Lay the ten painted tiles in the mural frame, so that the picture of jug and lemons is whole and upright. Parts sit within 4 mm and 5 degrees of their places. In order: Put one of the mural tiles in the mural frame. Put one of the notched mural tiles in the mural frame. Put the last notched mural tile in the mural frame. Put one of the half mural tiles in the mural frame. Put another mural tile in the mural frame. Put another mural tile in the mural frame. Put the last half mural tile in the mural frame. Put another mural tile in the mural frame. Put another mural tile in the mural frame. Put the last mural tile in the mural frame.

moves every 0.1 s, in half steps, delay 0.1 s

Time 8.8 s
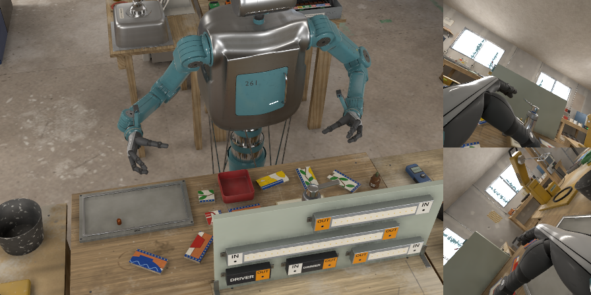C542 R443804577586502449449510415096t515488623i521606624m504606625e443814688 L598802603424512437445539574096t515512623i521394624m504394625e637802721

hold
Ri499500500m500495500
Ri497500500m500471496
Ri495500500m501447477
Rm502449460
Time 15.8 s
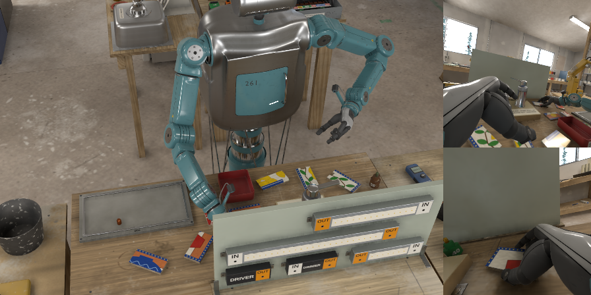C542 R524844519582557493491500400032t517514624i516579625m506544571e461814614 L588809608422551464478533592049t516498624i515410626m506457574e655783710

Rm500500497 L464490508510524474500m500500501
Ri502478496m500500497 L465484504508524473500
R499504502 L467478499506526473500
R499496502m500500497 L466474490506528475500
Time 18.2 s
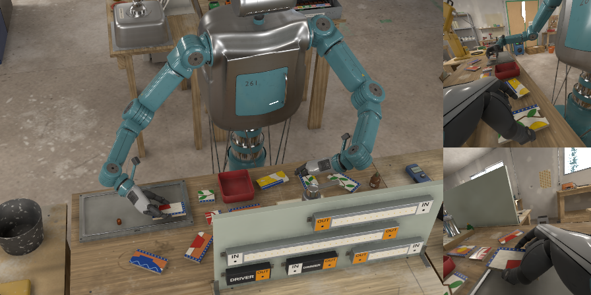C542 R453836547581557511520491402032t516515624i516579625m506545562e423804634 L576837592484582555596502526050t515498624i515409626m506457575e627787636

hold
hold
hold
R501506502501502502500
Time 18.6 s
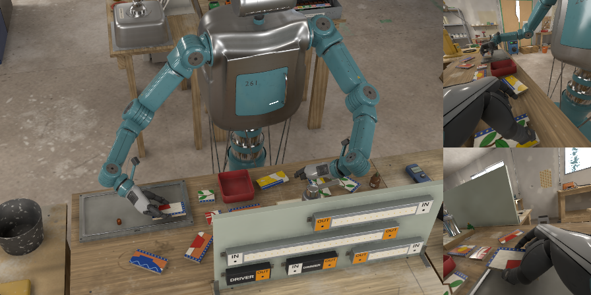C542 R453836547581557512520492402032t516515624i516579625m506545562e423804634 L576839592487581558598500522050t515498624i515409626m506457575e623787634

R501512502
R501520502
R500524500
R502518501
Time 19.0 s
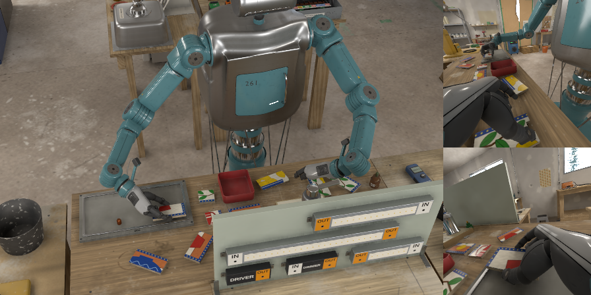C542 R454838548581558512519493402032t516515624i516579625m506545562e423804634 L576839592487581557598500522050t515498624i515409626m506457575e623787634

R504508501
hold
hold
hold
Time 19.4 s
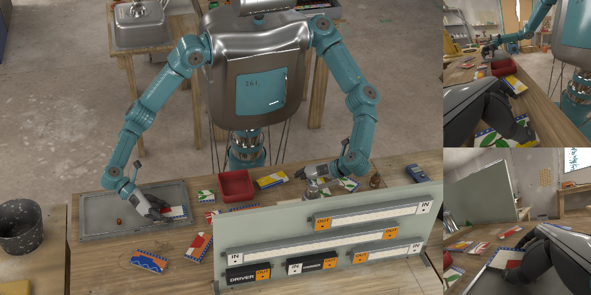C542 R454841548581558512519492402032t517515624i516579625m506545562e424805634 L576839592487581557598500522050t515498624i515409626m506457575e623787634

R502504501t500511499i500489499 L507482492494500498500
Rt499500500i499500500 L517468484486500498500
Rt500499500i500501500 L531474472476498495500
Rt500498500i500501500 L540494464471498493500
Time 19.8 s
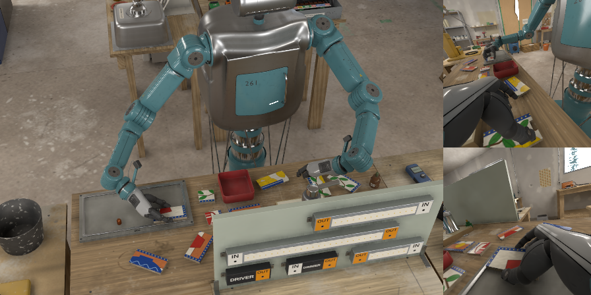C542 R454841548581558511519492402033t517514624i516579626m506545562e424805634 L578836590488584553598500522050t515498624i515409626m506457575e625785634

R502500501t500498500i501501500 L534514469475498494500
R502492501t499497500i501502500 L520526483480500496500
R500476500t498490500i500508500m500499504 L508522494
R498462499t498489500i499510500m500498507 L502508499496500499500
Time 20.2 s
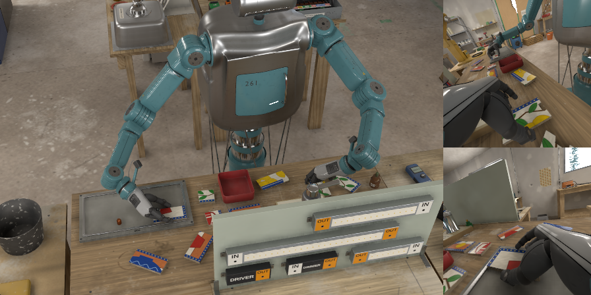C542 R454840548581558512520493402038t517511624i516583626m506545563e424805634 L584839584491593537597500523050t515498624i515409626m506457575e629785636

R498458499499502502500t499492500i499507500m500498507
R500456500501502502500t499497500m500500506
R502450501505500506500m500500505
R502446499507500511500
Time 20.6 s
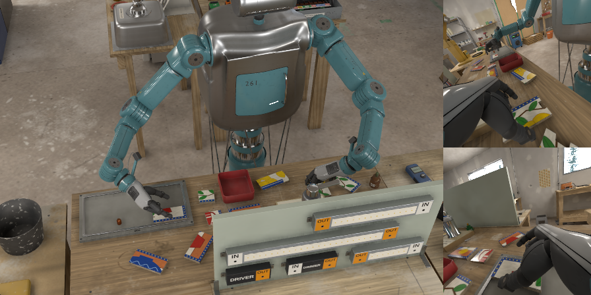C542 R454831548580559511519494402050t515502624i515591626m506543571e421803636 L585839584491593536597500523050t515498624i515409626m506457575e629785636

R501466498507500512500m500500502
R500488500507500511500
hold
R500502500
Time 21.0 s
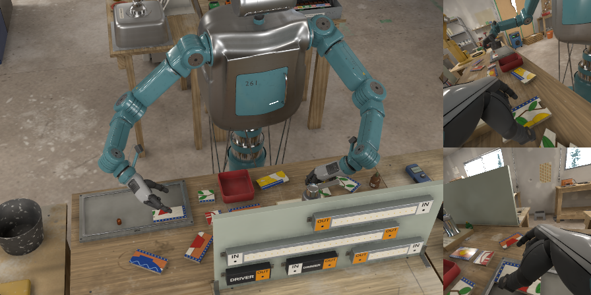C542 R454825548575565515519500402050t515502624i515591626m506543574e416797636 L585839584491593536597500523050t515498624i515409626m506457575e629785636

hold
hold
hold
R512494524 L500516500t501495500i500505500
R522488551 L502532501t501489500i500510500
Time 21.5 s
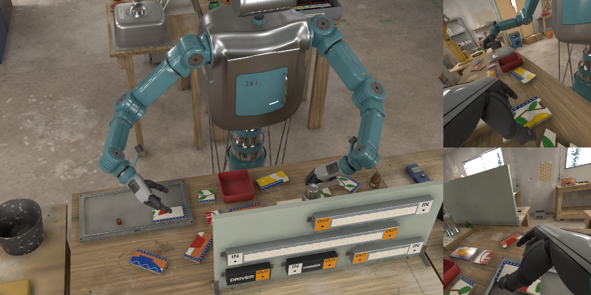C542 R454825548575564515519500402050t515502624i515591626m506543574e416797636 L585839584491593536597500523050t515498624i515409626m506457575e629785636

R534486575 L502528501t500489500i500511500
R539482587 L500514500t500489500i500510500
R542482592 L498508499t499498500i500502500m500500499
R542482590 Lt499491499i500507499m500500497
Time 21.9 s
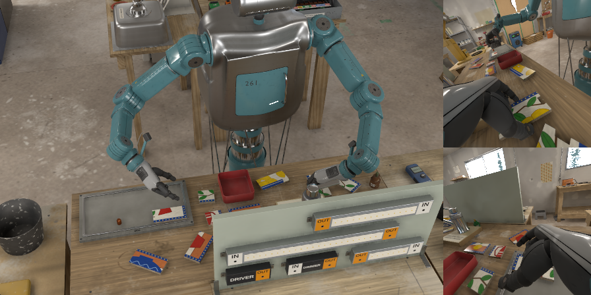C542 R460822562575565514519500402050t515502624i515591626m506543574e413798650 L585843583491593536597500523036t516489625i515420626m506457575e627787636

R537484578 Lt499483498i501514498
R529488563 Lt500479497i502518497m500500497
R516494536 Lm500500497
Lt500477496i502521496m500500497
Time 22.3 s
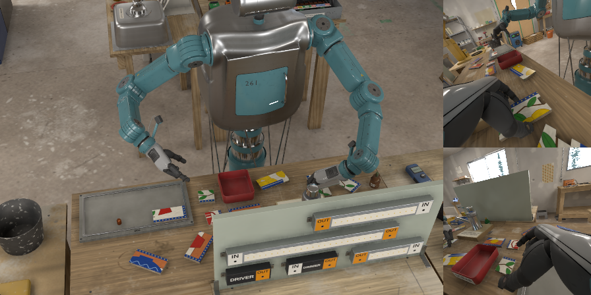C542 R468819579575565514518500402050t515502624i515591626m506543574e414798666 L585844583491593536597500523033t517487624i516422625m506457572e627787636

Lm500500497
R501500498 L501506502t499477496m500500497
L501500502
L499490502m500500497
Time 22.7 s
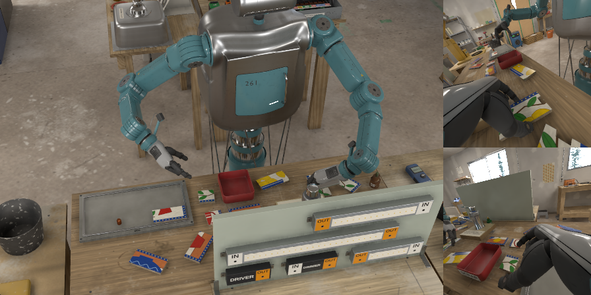C542 R469819580575564515519500402050t515502624i515591626m506543574e414799667 L585844583491593536597500523032t517486624i516422625m506457568e627787636

L494472505500496500500e521486506
L488450511500492500500
L481436521500484500500t503478496m500499498
L470428531499476502500
